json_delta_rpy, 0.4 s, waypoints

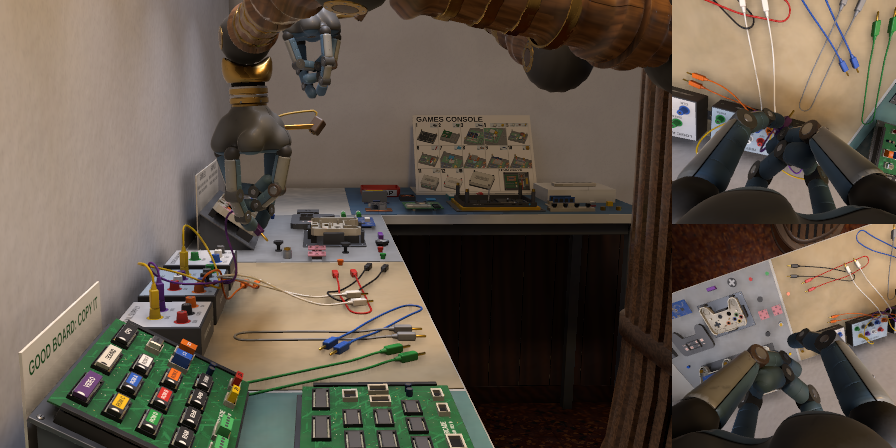R 518 -497 368, -7 13 -99, 90 44 0, 0, tips 0 19 151, 20 0 179, 0 -24 108, -19 0 179. L 631 -37 167, -4 2 -100, -87 49 5, 0, tips 0 -20 148, 13 0 176, 0 24 108, -13 -2 175. Base. Camera 581 1174 383, -6 -98 -18, -100 6 0

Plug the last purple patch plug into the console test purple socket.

{"right": {"position": {"x": 0.1, "y": 0.1, "z": 0.1}, "thumb": {"thumb_x": 0.0, "thumb_y": 7.0, "thumb_z": -9.0}, "index": {"index_x": -0.1, "index_y": 0.0, "index_z": 0.0}, "middle": {"middle_x": 0.0, "middle_y": -2.0, "middle_z": 4.7}, "ring": {"ring_x": -0.3, "ring_y": 0.0, "ring_z": 0.1}}, "left": {"position": {"x": 39.7, "y": -10.3, "z": 14.6}, "rotation": {"roll": -7.2, "pitch": -13.0, "yaw": -7.9}, "thumb": {"thumb_x": 0.0, "thumb_y": -5.9, "thumb_z": -6.6}, "index": {"index_x": -14.0, "index_y": -0.2, "index_z": -8.9}, "middle": {"middle_x": 0.0, "middle_y": 1.8, "middle_z": 6.2}, "ring": {"ring_x": 12.9, "ring_y": 1.0, "ring_z": -8.2}}, "base": {"forward": -0.1, "left": 0.0, "turn_left": 0.0}}
